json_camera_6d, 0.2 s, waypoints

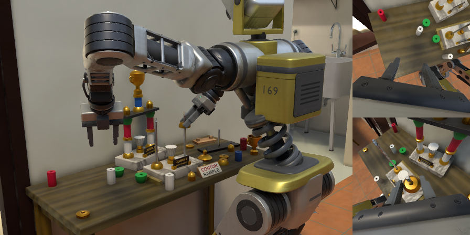R 33 18 1425, -69 73 5, -19 -24 95, 42. L -210 66 1111, -8 78 62, 97 -7 22, 56. Base. Camera 532, -1 -97 -24
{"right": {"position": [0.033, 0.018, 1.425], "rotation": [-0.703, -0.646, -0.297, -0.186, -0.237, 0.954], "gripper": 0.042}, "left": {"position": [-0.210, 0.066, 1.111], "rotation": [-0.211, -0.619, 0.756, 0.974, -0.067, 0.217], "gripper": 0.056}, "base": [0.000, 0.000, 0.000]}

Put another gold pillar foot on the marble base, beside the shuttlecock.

{"right": {"position": [0.034, 0.061, 1.435], "rotation": [-0.703, -0.646, -0.297, -0.185, -0.237, 0.954], "gripper": 0.033}, "left": {"position": [-0.210, 0.066, 1.111], "rotation": [-0.211, -0.619, 0.756, 0.974, -0.067, 0.217], "gripper": 0.056}, "base": [0.000, 0.000, 0.000]}
